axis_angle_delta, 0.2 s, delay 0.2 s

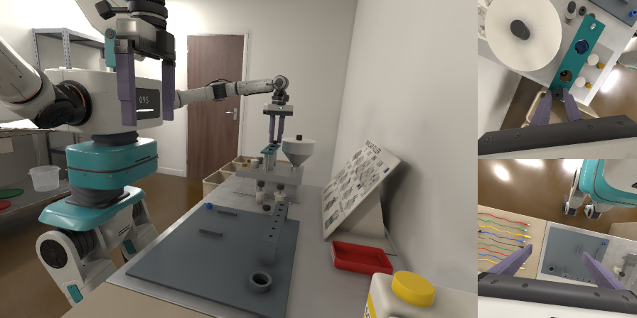R 331 -252 347, 0 0 -100, 0 100 0, 128. L 537 443 212, 0 0 -100, -86 -51 0, 29. Base. Camera 618 -711 394, -21 95 -24, 97 22 6

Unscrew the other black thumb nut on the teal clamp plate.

right position: 0.0 0.0 0.0
left position: 0.0 0.0 0.0; rotation: 0.00 0.00 1.00 53.9; gripper: 0.0
